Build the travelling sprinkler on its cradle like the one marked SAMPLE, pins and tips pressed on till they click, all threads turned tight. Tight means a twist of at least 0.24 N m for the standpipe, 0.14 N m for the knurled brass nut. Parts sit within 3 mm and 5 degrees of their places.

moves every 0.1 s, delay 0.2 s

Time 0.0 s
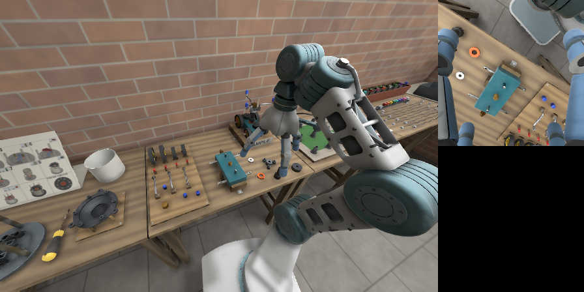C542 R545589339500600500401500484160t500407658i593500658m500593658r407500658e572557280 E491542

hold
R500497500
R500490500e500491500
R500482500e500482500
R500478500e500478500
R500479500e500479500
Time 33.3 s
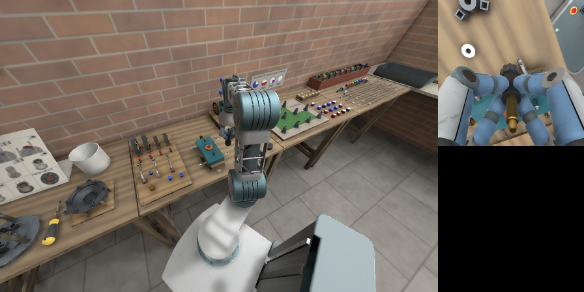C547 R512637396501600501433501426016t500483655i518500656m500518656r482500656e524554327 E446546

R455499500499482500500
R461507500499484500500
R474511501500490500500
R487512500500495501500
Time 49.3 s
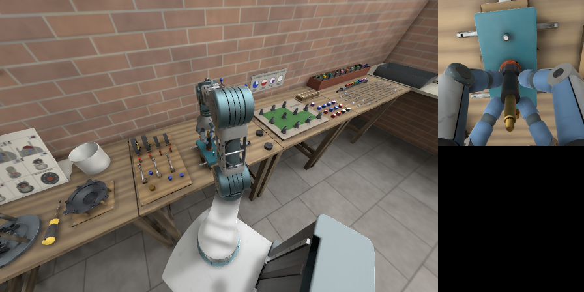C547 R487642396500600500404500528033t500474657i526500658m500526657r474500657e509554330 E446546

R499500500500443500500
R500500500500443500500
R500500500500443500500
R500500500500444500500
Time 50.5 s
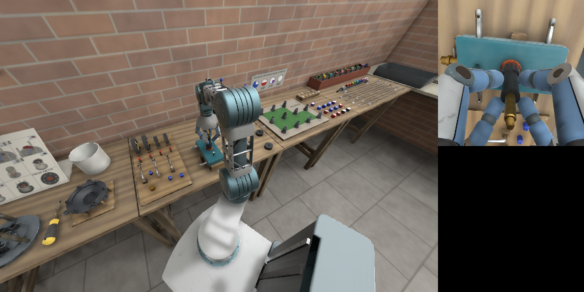C547 R487642396500600500481500402033t500474657i526500658m500526657r474500657e513555332 E446546

R500500500500502500500t500505500i494500500m500495500r505500500
R500500500500507500500t500505500i494500500m500495500r505500500
R500500500500526500500t500499500i499500499r505500500
R500501500500546500500t500504498i493500496m500495497r505500497e500500500
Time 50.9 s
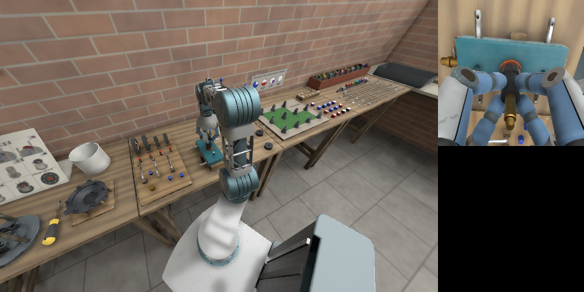C547 R487642396500600500480500402023t500479657i520500658m500521657r479500657e513555332 E446546

R500501500500555500500t500511494i482500490m500484491r516500491
R501500500500556500500t500519490i472500483m500475484r526500484
R500500500500557500500t500520489i470500482m500472483r529500482
R500499500500557500500t500519490
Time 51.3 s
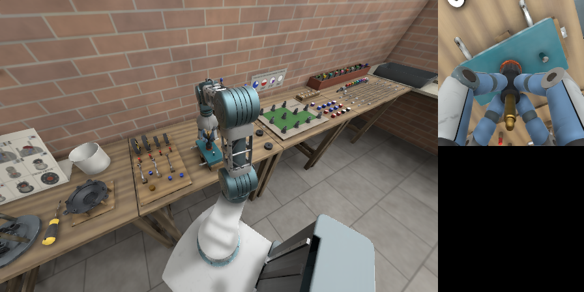C547 R487642396500600500423500436019t500481657i518500657m500518657r481500657e513555332 E446546

R500499500500556500500
R500499500500556500500
R501499500500557500500
R501499500500557500500
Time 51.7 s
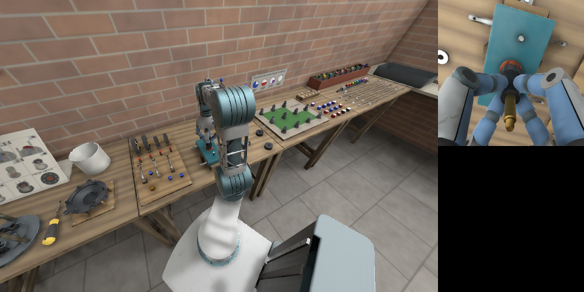C547 R487642396500600500401500513017t500481656i518500657m500518657r481500657e510554331 E446546

R501499499500557500500
R501499499500557500500e496500497
R501499499500556500500
R501499499500556500500
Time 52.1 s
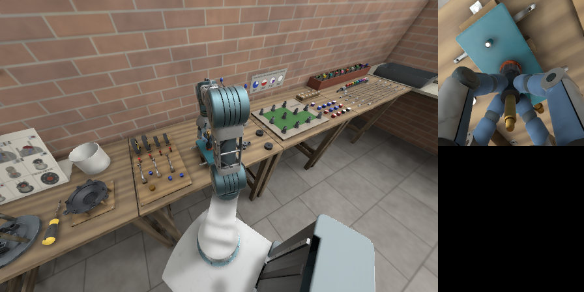C547 R487642396500600500444500583017t500481656i518500657m500518657r481500657e507554330 E446546

R501499499500557500500
R501499499500557500500
R500499499500557500500
R500499499500556500500
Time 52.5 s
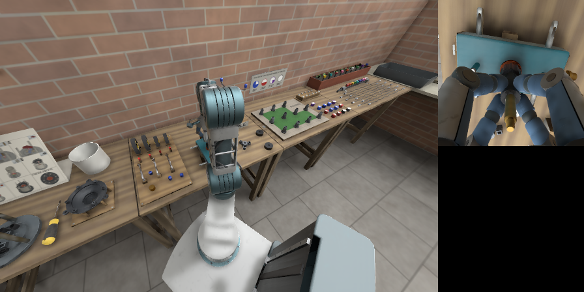C547 R487642396500600500524500597017t500481656i518500657m500518657r481500657e504553329 E446546

R500499499500556500500e493499497
R500499499500557500500
R500499499500557500500
R500499499500556500500
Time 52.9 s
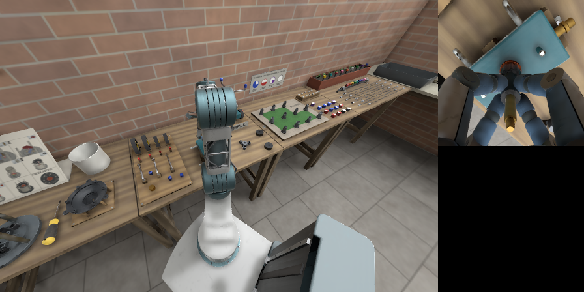C547 R487642396500600500588500548017t500481656i518500657m500518657r481500657e500553328 E446546

R500499499500556500500
R500499499500557500500
R500499499500557500500
R500499499500552500500e492500498
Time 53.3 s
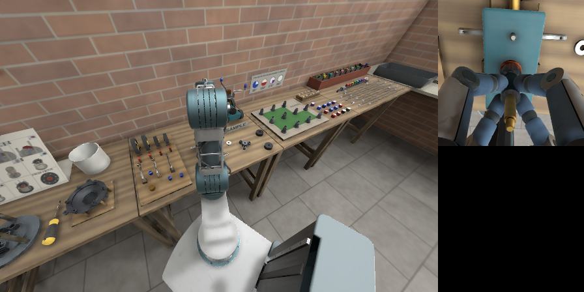C547 R487642396500600500594500467017t500481656i518500657m500518657r481500657e495553328 E446546

R499499499500533500500
hold
R499499499500502499500
hold
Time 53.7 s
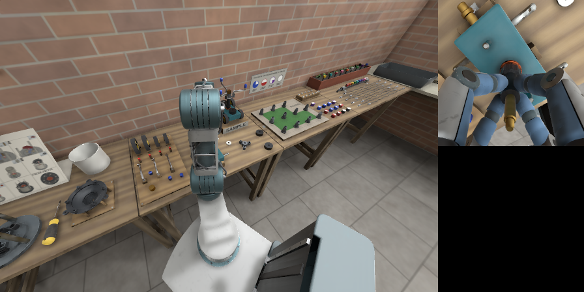C547 R487642396500600500558500419017t500481656i518500657m500518657r481500657e491553327 E446546

R500499499500499500500
hold
hold
Rt500514493i478499487m500479488r522499487
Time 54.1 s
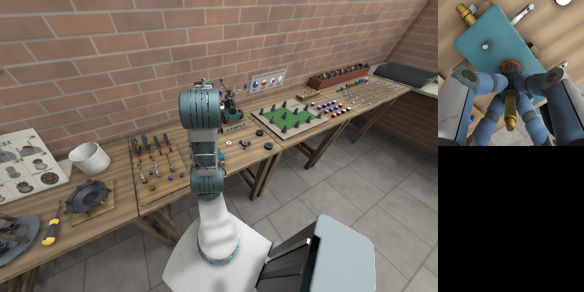C547 R487642396500600500558500418017t500481656i518500657m500518657r481500657e491553327 E446546

Rt500505498i492500497m500493497r508500497
Rt500499500i501500500m500501500r499500500
R499499500500494500500t500497500i503500500m500503500r497500500
R499500500500475500500t500496500i504500500m500505500r495500500
R500500500500455500500i503500499
R501500500500445500500r497500500
R500499500500443500500i503500500m500502500e514500501
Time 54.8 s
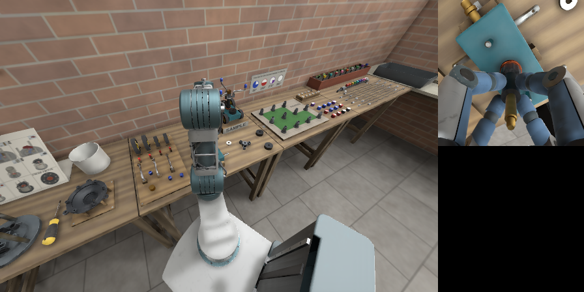C547 R487642396500600500570500428024t500478657i521500658m500521657r478500657e492553327 E446546

R500499500500443500500t500499500m500502500r499500500
R500500500500443500500r499500500
R500500500500443500500t500499500m500502500r499500500
R500500500500444500500t500499500i501500500r499500500
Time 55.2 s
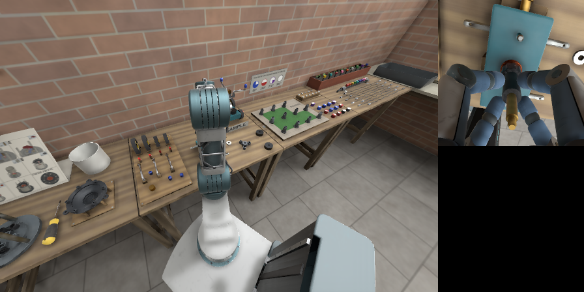C547 R487642396500600500600500502029t500476657i524500657m500524657r475500657e497553328 E446546

R500500500500444500500
R500500500500443500500
R500500500500443500500
R500500500500443499500e512500504
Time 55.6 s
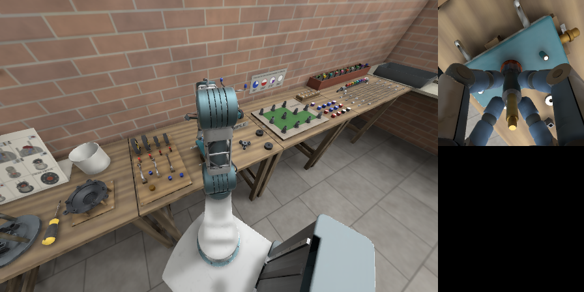C547 R487642396500600501565500576032t500475657i525500657m500526657r474500657e501553328 E446546

R500500500500443499500
R500500500499443500500
R500500500499444500500
R500500500500444500500
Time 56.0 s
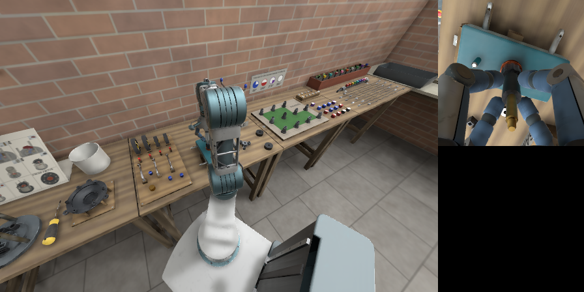C547 R487642396500600501486499599032t500474657i526500657m500526657r474500657e505553329 E446546

R500500500500443500500
R500500500500443500500
R500500500500443500500
R500500500500443500500
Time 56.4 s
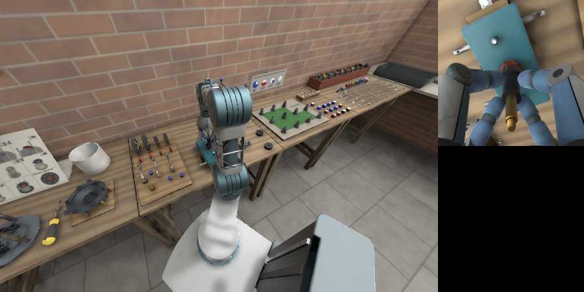C547 R487642396500600500417500556032t500474657i526500657m500526657r474500657e508554331 E446546

R500500500500443500500
R500499500500443500500
R500499500500444500500
R500500499500444500500
